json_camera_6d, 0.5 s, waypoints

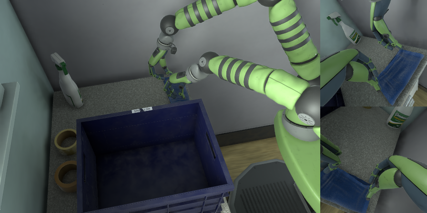R 29 -146 1270, 38 53 76, -91 36 20, 27, tips 15 20 147, 23 62 144, 6 62 143. L 80 -47 1182, 2 62 79, 96 20 -18, 21, tips 15 -23 147, 23 -59 144, 6 -59 143. Camera 1885, -3 -62 -79
{"right": {"position": [0.029, -0.146, 1.270], "rotation": [0.169, 0.768, -0.617, -0.908, 0.364, 0.205], "gripper": 0.027, "thumb": [0.015, 0.020, 0.147], "index": [0.023, 0.062, 0.144], "middle": [0.006, 0.062, 0.143]}, "left": {"position": [0.080, -0.047, 1.182], "rotation": [0.267, -0.763, 0.588, 0.963, 0.196, -0.183], "gripper": 0.021, "thumb": [0.015, -0.023, 0.147], "index": [0.023, -0.059, 0.144], "middle": [0.006, -0.059, 0.143]}}

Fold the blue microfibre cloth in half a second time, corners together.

{"right": {"position": [0.054, -0.109, 1.232], "rotation": [-0.288, 0.729, -0.620, -0.942, -0.101, 0.319], "gripper": 0.027, "thumb": [0.015, 0.019, 0.146], "index": [0.023, 0.062, 0.144], "middle": [0.006, 0.062, 0.143]}, "left": {"position": [0.216, 0.014, 1.101], "rotation": [0.260, -0.761, 0.595, 0.965, 0.189, -0.180], "gripper": 0.021, "thumb": [0.015, -0.023, 0.147], "index": [0.023, -0.059, 0.144], "middle": [0.006, -0.059, 0.143]}}
